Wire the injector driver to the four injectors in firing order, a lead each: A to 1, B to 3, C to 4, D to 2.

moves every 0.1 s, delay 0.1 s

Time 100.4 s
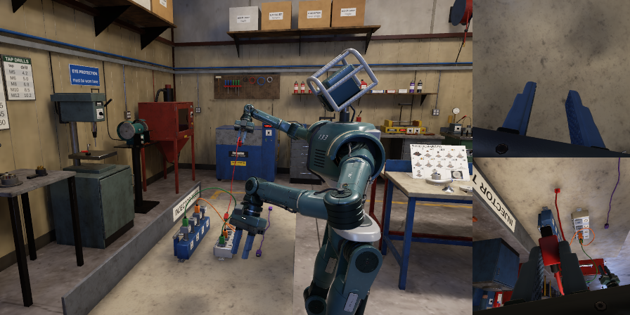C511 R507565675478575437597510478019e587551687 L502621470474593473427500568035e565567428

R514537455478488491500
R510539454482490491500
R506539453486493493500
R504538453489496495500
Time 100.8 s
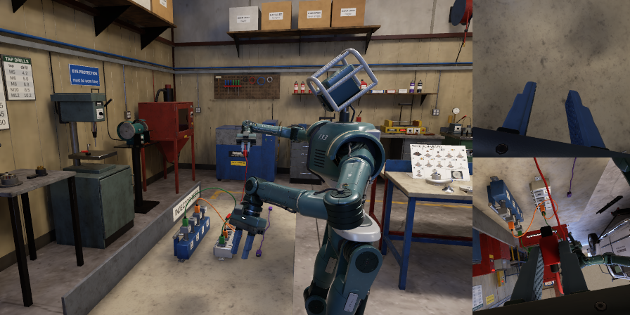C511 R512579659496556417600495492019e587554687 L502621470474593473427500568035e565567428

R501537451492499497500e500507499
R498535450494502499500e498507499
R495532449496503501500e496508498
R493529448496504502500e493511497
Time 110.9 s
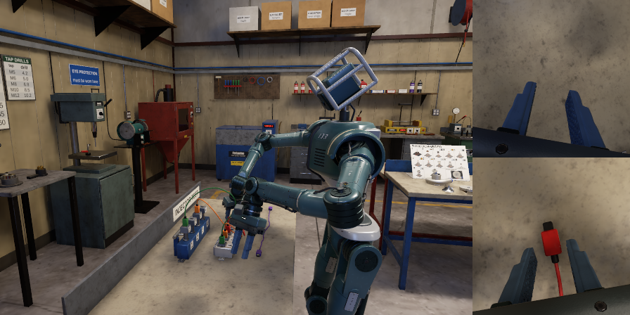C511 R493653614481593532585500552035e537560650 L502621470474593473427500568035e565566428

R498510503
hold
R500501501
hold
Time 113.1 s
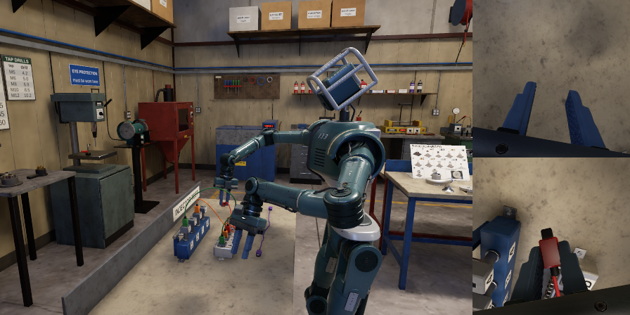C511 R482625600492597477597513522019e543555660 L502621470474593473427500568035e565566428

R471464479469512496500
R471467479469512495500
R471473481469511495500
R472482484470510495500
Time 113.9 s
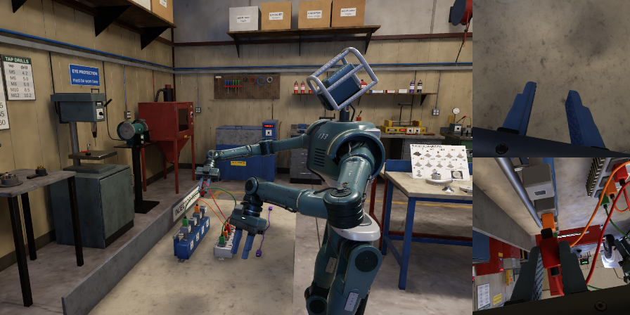C511 R460611588484552416598502482019e540571652 L502621470474593473427500568035e565566428

R497506499497501499500
hold
R500500500500500500500
R500500500
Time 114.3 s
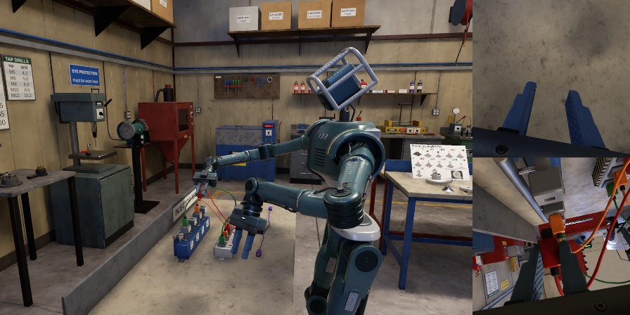C511 R458613588483548414598500481019e540573650 L502621470474593473427500568035e565566428

R501501500
R504505501
R506508503
R506511503499501500500
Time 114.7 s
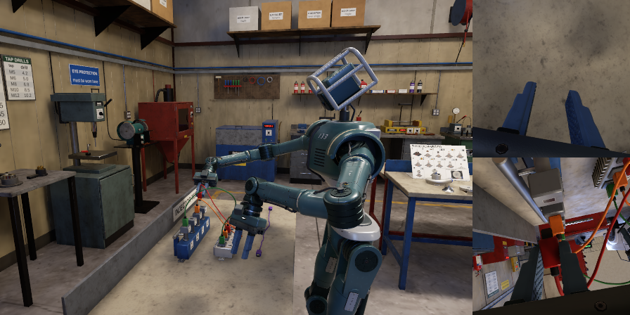C511 R459614588483549414598500481019e541574651 L502621470474593473427500568035e565566428

R504512502
R502512499
R501509497e498501499
R501509497
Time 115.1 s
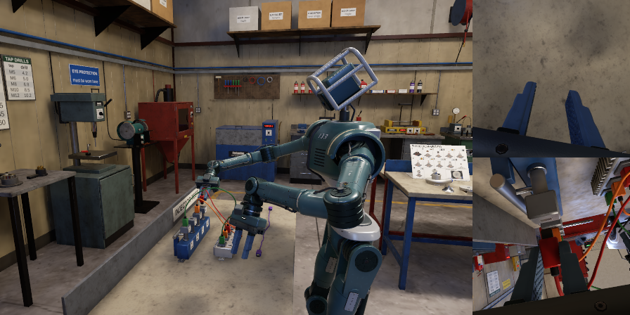C511 R461619589482548414598500480019e542576652 L502621470474593473427500568035e565566428

R500508499
R500508500
R500509501
R500511501
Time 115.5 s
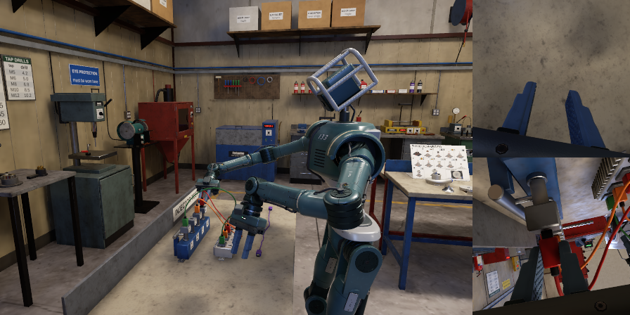C511 R461621588482547414598500480019e542577651 L502621470474593473427500568035e565567428

R500513501
R500515501
R500518500
hold
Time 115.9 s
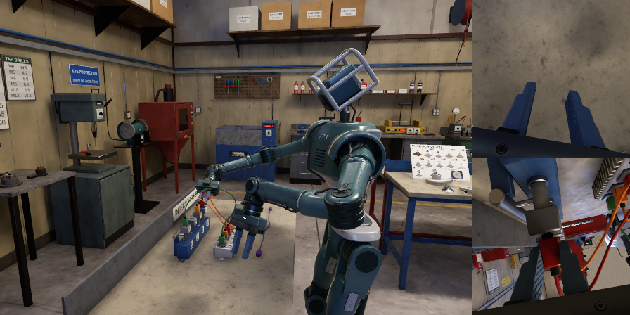C511 R461622588482545413598500480019e542578650 L503621470474593473427500568035e565567428

R500517500
hold
hold
R500508501
R500503500
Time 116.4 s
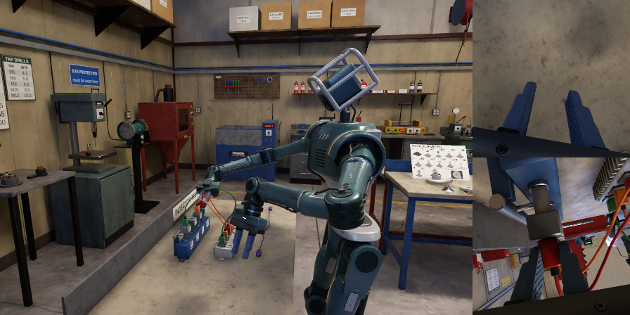C511 R461623588482546413598500480019e542578650 L503621470474593473427500568035e565567428

R500500500
R500498500
hold
hold
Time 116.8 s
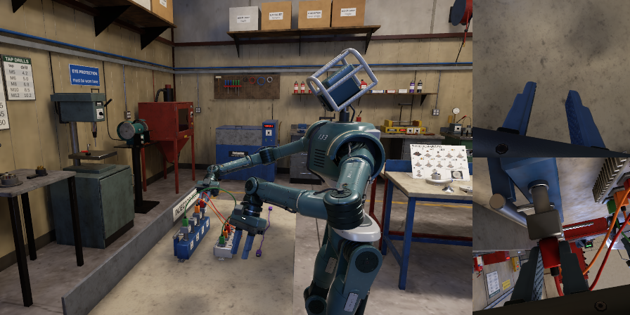C511 R461623588482548414598500480019e542578650 L502622470474593473427500568035e565567428

R500499501500500500516
R500500501
hold
hold
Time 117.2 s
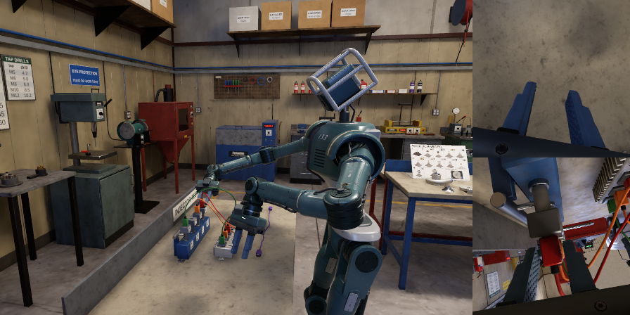C511 R461623588482548414598500480035e542577650 L502621470474593473427500568035e565567428

hold
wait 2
R501498504
R502496511501499500500 L500500501
R506493523505498500500 L502501503499498500500
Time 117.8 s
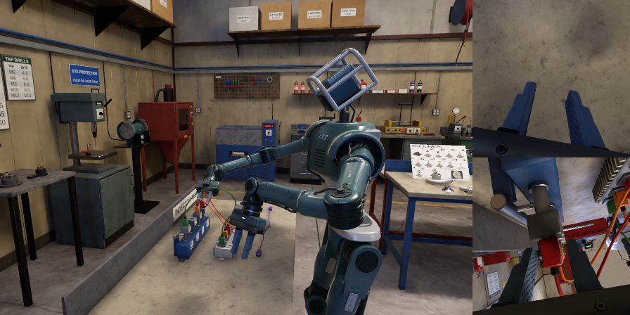C511 R461623589482548414598500480035e542577651 L502621470474593473427500568035e565567428

R514492532511497499500 L504502507498495501500
R528494536519496499500 L508504516496490502500
R543500535525494499500 L512507524494486502500
R553506532529492500500 L516512534493484502500
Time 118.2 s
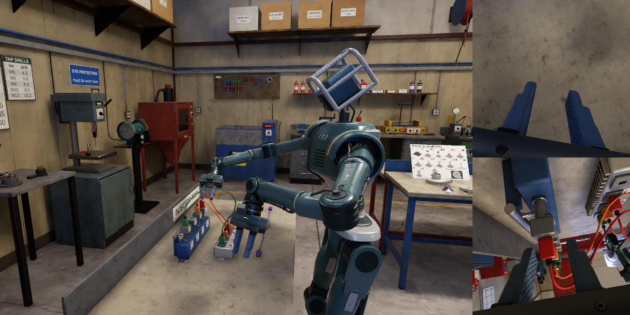C511 R470620602487565425599502485035e550567665 L505623475476591467420501560035e559571433

R557510529530492500500 L520517542492482502500e461521536
R555514526530493499500 L524521547492482502500e456513543
R552516524530494499500 L525522550492482502500e454506550
R548518521530494499500 L526522551492482502500e454499557
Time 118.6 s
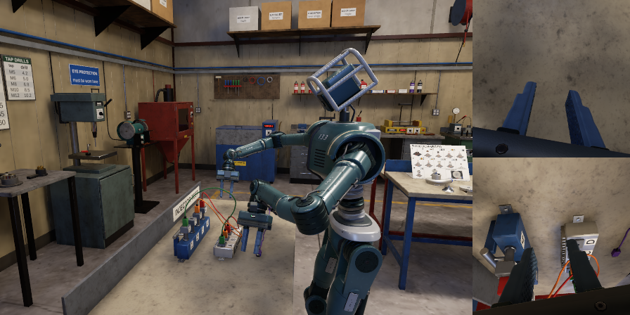C511 R493625614493590458600506497035e560557675 L514630492484586451408504538035e542578451

R546520518531495499500 L527520550492482503500e457494563
R543523516532497499500 L526516545492481503500e467495563
R539523514532497499500 L525515539492481503500e478500558
R529523514530497499500 L520515527493482503500e488504544
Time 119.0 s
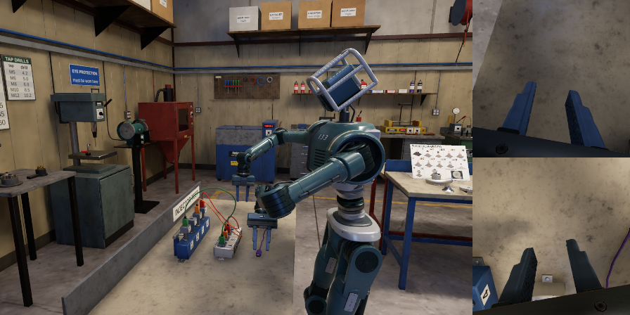C511 R512633621496600501600504506035e559555675 L525638512495578438401503512035e528576477

R519523513527497499500 L515515514494483503500e496507528
R510518510520498499500 L510512503495488501500e499505513
R504511507512498500500 L506509498497493500500e500502505
R500505504505499500500 L502505497499497500500e500499500
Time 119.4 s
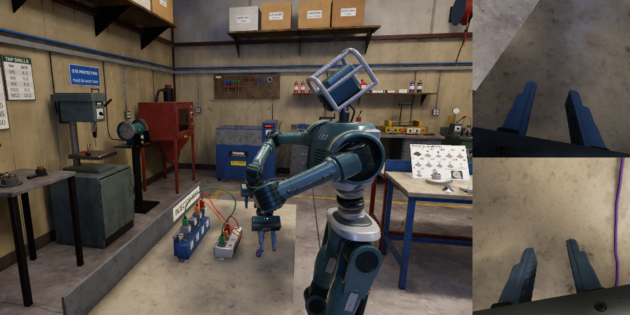C511 R519642626496594535599500510035e551558668 L531644517506572431400500491035e527578485

hold
hold
R500500499500500500500
hold
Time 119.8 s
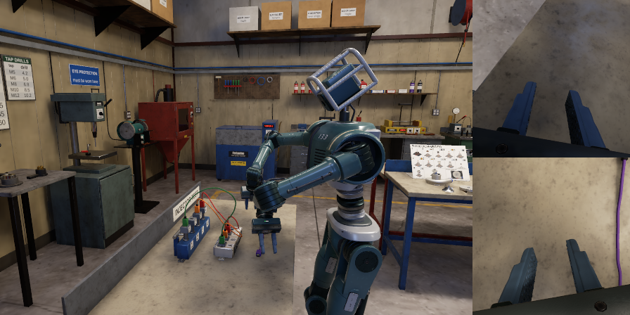C511 R519643627496593537599500511035e551559668 L531645517507572431401500490035e527578485

R500500500 B500500499
B500499490
B500498474
B499497457
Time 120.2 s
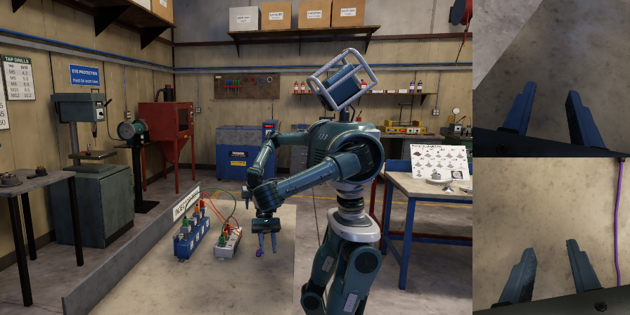C511 R522642630497593537600500507035e554559670 L530645519505572431400500493035e524578488

B499496444
B499495436
B499495436
B499495442
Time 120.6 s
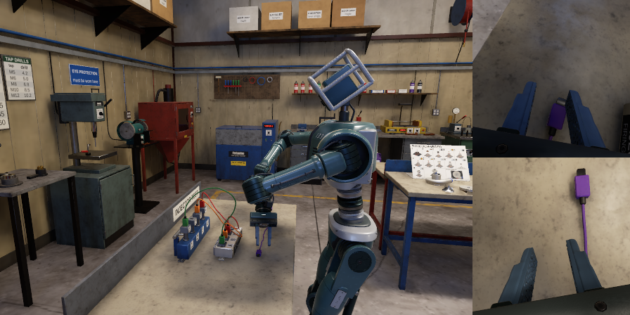C511 R537643647504593537599500490035e576559680 L526644537493572431401500511035e515578507

B499496455
B500498471
hold
hold
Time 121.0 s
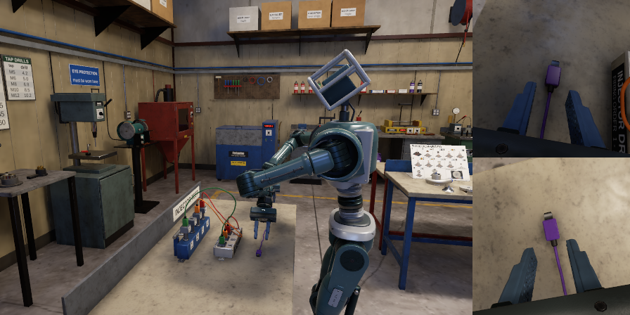C511 R547643655507593537598500480035e589559684 L525644546486572432402500520035e511578517

hold
hold
hold
hold
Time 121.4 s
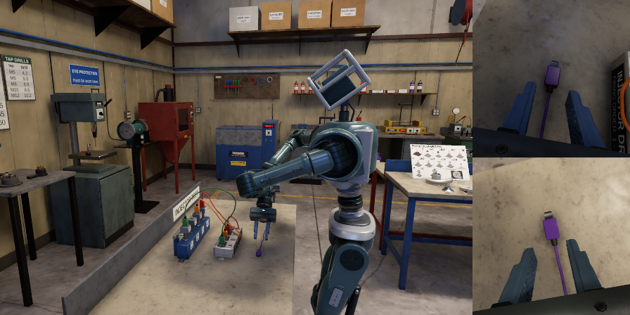C511 R546643654507593537598500481035e588559684 L525644546486572432402500520035e511578517

R501506503 L499505495500499500500e498496499
R501513506 L498510491500497500500e497492498
R502519509500501500500 L496514486500496500500e496491496
R502522510 L496517483500496500500e497493494
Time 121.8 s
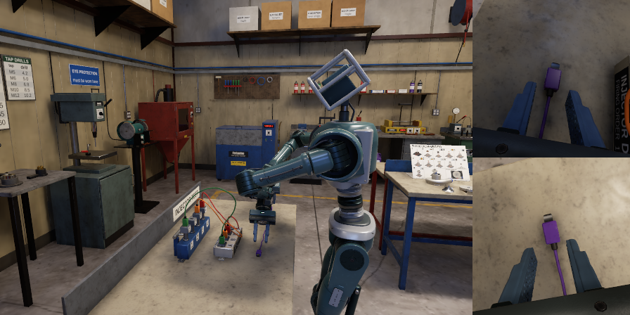C511 R547647656507593537598500480035e589560684 L524648542489572431401500516035e510576516

R503523510 L496517484501497500500e498497492
R502519508 L497514487
R501514506 L499511490
R500509504 L500507493
